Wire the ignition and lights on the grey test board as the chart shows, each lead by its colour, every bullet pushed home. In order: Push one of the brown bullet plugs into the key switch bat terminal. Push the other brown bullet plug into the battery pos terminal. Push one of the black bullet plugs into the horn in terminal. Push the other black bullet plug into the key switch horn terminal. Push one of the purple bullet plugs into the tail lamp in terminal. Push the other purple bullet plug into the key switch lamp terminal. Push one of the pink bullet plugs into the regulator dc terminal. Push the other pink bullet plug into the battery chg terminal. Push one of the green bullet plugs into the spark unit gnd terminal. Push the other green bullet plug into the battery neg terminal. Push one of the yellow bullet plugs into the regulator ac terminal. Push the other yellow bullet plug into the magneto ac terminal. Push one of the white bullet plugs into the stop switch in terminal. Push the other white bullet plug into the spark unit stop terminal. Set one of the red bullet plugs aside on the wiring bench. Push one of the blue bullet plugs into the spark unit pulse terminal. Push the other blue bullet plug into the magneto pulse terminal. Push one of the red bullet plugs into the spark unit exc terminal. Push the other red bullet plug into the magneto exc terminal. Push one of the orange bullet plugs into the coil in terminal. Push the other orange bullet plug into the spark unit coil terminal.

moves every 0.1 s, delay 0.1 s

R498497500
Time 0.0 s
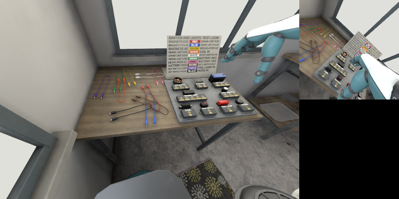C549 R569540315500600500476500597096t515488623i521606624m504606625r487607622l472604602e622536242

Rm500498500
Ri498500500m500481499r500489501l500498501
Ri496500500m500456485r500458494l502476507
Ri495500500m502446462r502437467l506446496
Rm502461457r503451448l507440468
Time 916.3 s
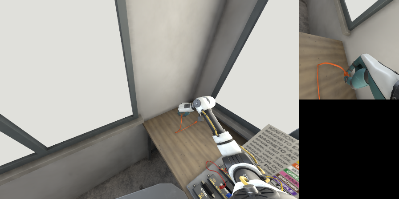C540 R559645371507597524405499531000t515536624i516557625m506545563r490542557l478542551e587615275

R475499447490481502500
R482501444489483501500
R487503442489484501500
R493504442488486500500
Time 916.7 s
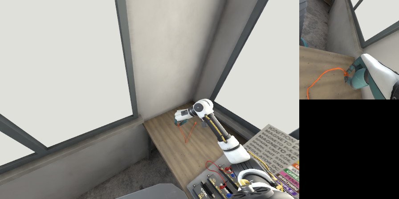C540 R548645350501599513400500506000t515536624i516557625m506545563r490542557l478542551e592614269

R496506440487487499500
R499507440486488498500
R502507441486489498500t503518494r500501499
R506508444485490497500
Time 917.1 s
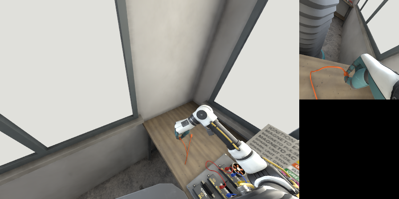C540 R546648327501600496401500487000t515536624i516557625m506545563r490542556l478542551e600610262

R510509445485491496500
R513510448484492496500
R516510449484492495500
R517510451484493495500
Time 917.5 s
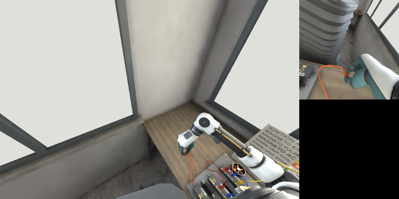C540 R550652306507597475403501474000t515536624i516557625m506545563r490543556l478542551e607604256

R517510454486494495500
R518510456487496495500
R518510458488497495500
R518510460489498496500
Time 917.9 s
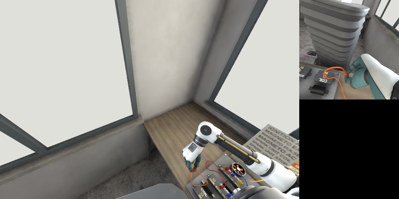C540 R556656288516590459406501467000t515536624i516557625m506545563r490543556l478542551e611600250

R517510463490499497500
R516510467492499497500
R513510472494500498500
R510511478495500498500
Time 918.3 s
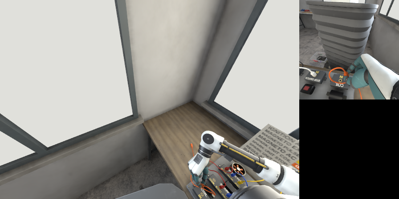C540 R562660275520583448407501465000t515536624i516557625m506545563r490543556l478542551e614594246

R507513484496500499500
R504512489
R502510494
R501507497500500499500
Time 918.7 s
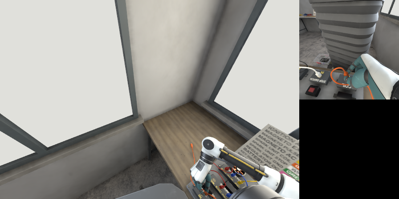C540 R564665269521580444406500465000t515536624i516557625m506545563r490543556l478542551e613598242

R500505498
R500503498
hold
hold
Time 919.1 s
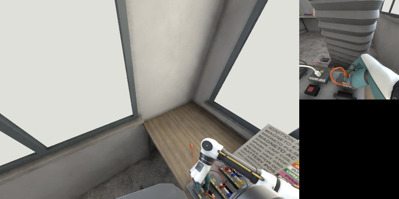C540 R564668269521580444406500465000t515536624i516557625m506545563r490543556l478542551e610602240

hold
R501501497
R501503497
R501505496
R501505497
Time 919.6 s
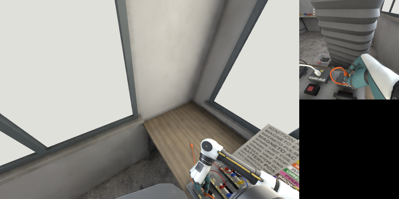C540 R565669269521580444406500465000t515536624i516557625m506545563r490543556l478542551e610603239

R501504497
R501502498
hold
hold
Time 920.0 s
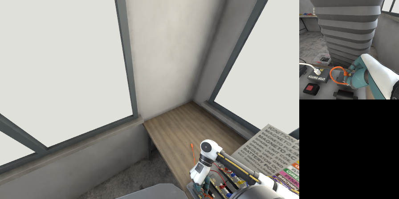C540 R565671269521580444406500465000t515536624i516557625m506545563r490543556l478542551e608605238

hold
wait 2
R500500497
hold
hold
